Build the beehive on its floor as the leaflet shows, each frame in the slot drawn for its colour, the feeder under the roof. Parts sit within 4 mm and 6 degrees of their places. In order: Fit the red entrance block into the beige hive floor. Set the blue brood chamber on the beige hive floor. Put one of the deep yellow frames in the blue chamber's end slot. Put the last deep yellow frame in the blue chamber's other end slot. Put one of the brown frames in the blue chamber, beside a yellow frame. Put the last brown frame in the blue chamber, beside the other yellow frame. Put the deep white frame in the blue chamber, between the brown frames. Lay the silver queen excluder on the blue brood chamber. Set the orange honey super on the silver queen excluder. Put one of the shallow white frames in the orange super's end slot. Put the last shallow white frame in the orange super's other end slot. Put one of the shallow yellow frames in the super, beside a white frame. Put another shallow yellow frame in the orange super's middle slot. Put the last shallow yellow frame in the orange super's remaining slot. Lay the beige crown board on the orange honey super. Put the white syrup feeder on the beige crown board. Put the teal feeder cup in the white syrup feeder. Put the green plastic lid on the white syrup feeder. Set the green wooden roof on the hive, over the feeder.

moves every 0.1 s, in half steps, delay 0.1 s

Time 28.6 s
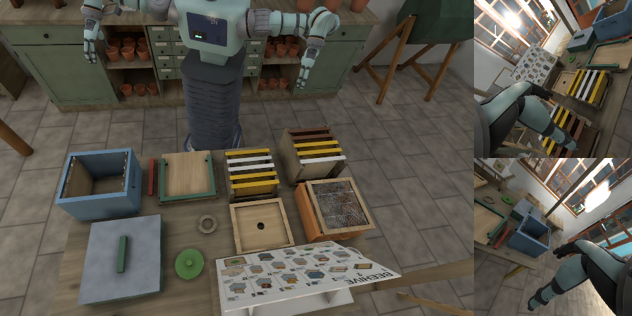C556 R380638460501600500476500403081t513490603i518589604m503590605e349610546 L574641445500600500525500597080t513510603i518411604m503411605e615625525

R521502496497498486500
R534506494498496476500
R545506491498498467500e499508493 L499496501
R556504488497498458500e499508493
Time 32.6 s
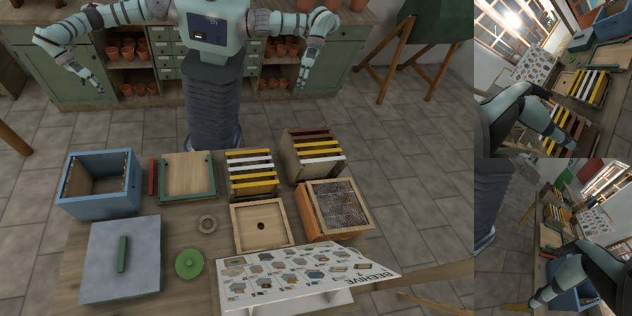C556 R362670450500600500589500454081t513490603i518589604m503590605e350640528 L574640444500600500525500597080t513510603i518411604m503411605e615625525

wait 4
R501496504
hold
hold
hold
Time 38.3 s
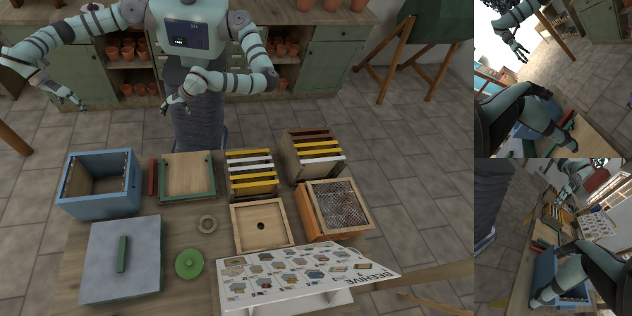C556 R351670414500600500596500471081t513490603i518589604m503590605e323640485 L450675420500600500600500505080t513510603i518411604m503410605e538645444

B539451548
B536454544
B532459539
R506492506 B527465533
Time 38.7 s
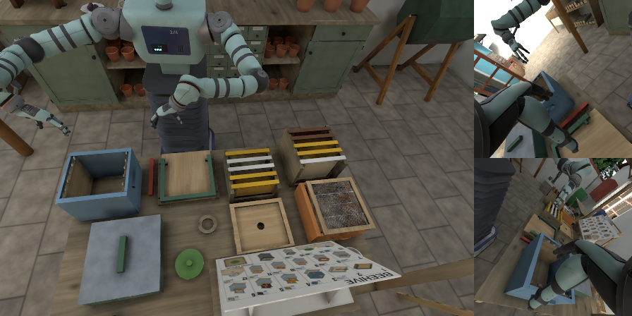C556 R347671385500600500599500485081t513490603i518589604m503590605e309640453 L443675404500600500598500519080t513510603i518411604m503410605e529645442

B521473526
B514482518
B506491509
hold
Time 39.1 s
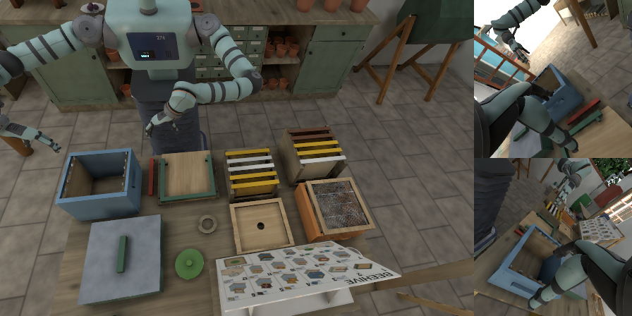C556 R347670371500600500600500492081t513490603i518589604m503590605e305639440 L442675397500600500597500526080t513510603i518411604m503410605e526645440

hold
hold
hold
hold
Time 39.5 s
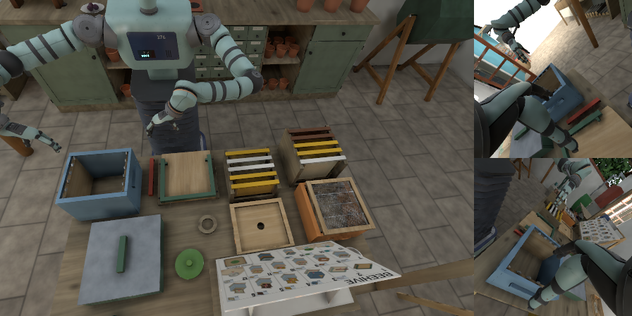C556 R348669371500600500600500492081t513490603i518589604m503590605e305639439 L443675398500600500597500526080t513510603i518411604m503410605e525645440

hold
L501496504
hold
hold
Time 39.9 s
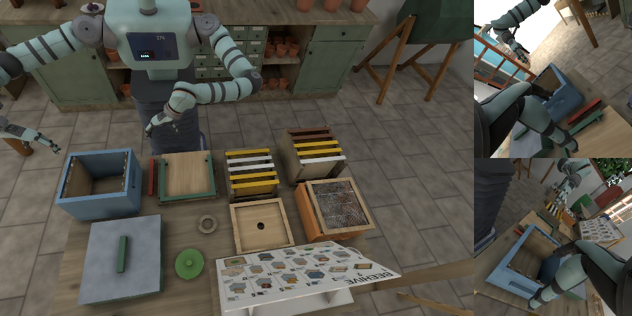C556 R347670370500600500600500492081t513490603i518589604m503590605e305640438 L442675397500600500597500526080t513510603i518411604m503410605e525645440

L494516500497502500500t500499500i500501500m500501500
L486536497t500494501i500506501m500507500
L482544496496502499500t500489501i500512501m500512500
L482544496496504499500t500485501i500514501m500512500
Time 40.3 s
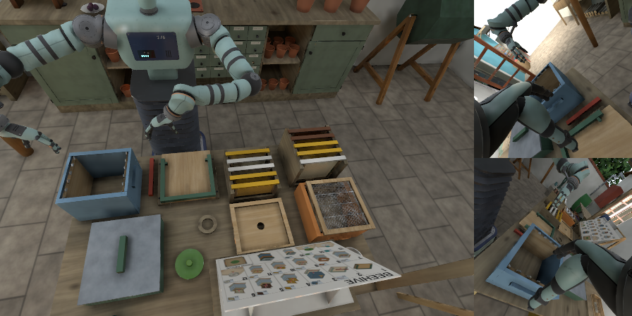C556 R347670370500600500600500492081t513490603i518589604m503590605e305640438 L440680396500600499597500525080t513507604i518415605m503414605e522649440

L482544499496504499500t500487500i500512500m500512500
L483544500494502500500t500488500i500511500m500512500
L483542497496502501500t500488500i500511500m500512500
L483542497496504499500t500487500i500511500m500512500
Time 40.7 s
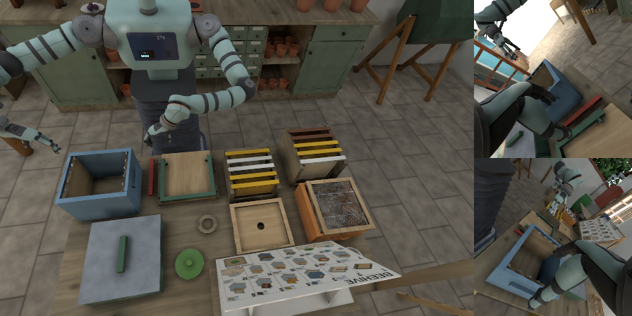C556 R347670371500600500600500492081t513490603i518589604m503590605e305640438 L436691395501600496597500522049t513491605i518430606m504429605e518656440

L483542497496504499500t500495500i500502500m500501500
L483544497494504500500t501482497i500510498m500505499
L483544497t500499500i500503500m500504500
L483542497496502499500t500493499i500507499m500504499
